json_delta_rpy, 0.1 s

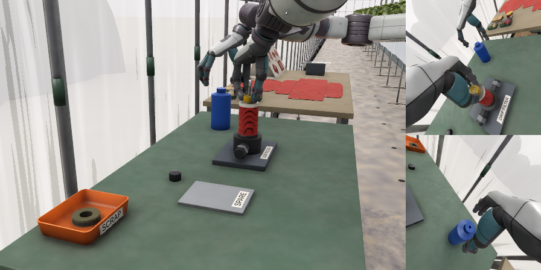R 911 -193 939, 0 0 -100, 87 50 0, 98, tips 21 -2 153, 30 117 155, 6 117 154. L 761 57 947, 0 2 -100, -77 64 1, 23, tips 21 -35 153, 34 -79 155, 9 -78 154. Base. Camera 556 1124 1171, 29 -91 -31, -95 -31 1

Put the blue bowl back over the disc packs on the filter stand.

{"left": {"position": {"x": -0.1, "y": -1.0, "z": -0.2}, "rotation": {"roll": -0.2, "pitch": 0.0, "yaw": -5.9}, "grip": 0.07}}
